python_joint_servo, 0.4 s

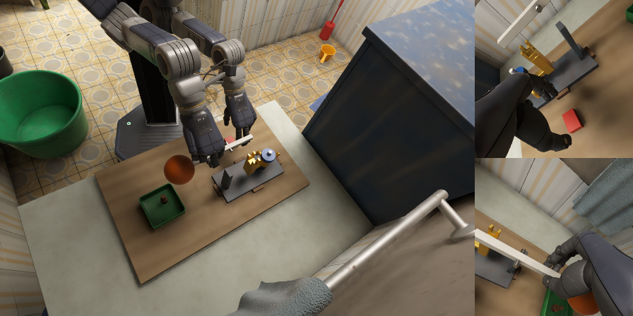R joints -63 50 32 67 -31 -71 9, 513 192 211, 3 3 -100, 92 39 4, 7, tips 16 33 124, 25 55 126, 7 56 125, -10 43 56, -22 42 51. L joints 78 -27 -48 119 -10 -64 -16, 375 281 96, 0 -1 -100, -92 -39 1, 66, tips 15 -6 125, 24 -87 126, 6 -87 125, -10 -40 66, -22 -39 59. Torso joints 637. Base. Camera 805 140 783, -44 18 -88, 11 98 15
right.servo_j([-1.108, 0.873, 0.563, 1.177, -0.542, -1.248, 0.157])
right.gripper.move(0.007)
right.move_thumb(0.016, 0.033, 0.124)
right.move_index(0.025, 0.055, 0.126)
right.move_middle(0.007, 0.056, 0.125)
right.move_ring(-0.010, 0.043, 0.056)
right.move_little(-0.022, 0.042, 0.051)
left.servo_j([1.366, -0.472, -0.830, 2.077, -0.177, -1.115, -0.275])
left.gripper.move(0.066)
left.move_thumb(0.015, -0.006, 0.125)
left.move_index(0.024, -0.087, 0.126)
left.move_middle(0.006, -0.087, 0.125)
left.move_ring(-0.010, -0.040, 0.066)
left.move_little(-0.022, -0.039, 0.059)
torso.move(0.637)
base.move(0.000, 0.000, 0.000)

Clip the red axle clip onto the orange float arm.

right.servo_j([-1.089, 1.002, 0.505, 0.833, -0.642, -1.082, 0.368])
right.gripper.move(0.000)
right.move_thumb(0.018, 0.051, 0.118)
right.move_index(0.022, 0.044, 0.123)
right.move_middle(0.006, 0.048, 0.122)
right.move_ring(-0.011, 0.043, 0.056)
right.move_little(-0.021, 0.041, 0.052)
left.servo_j([1.359, -0.500, -0.797, 2.015, -0.195, -1.018, -0.262])
left.move_middle(0.006, -0.088, 0.125)
left.move_ring(-0.010, -0.040, 0.065)
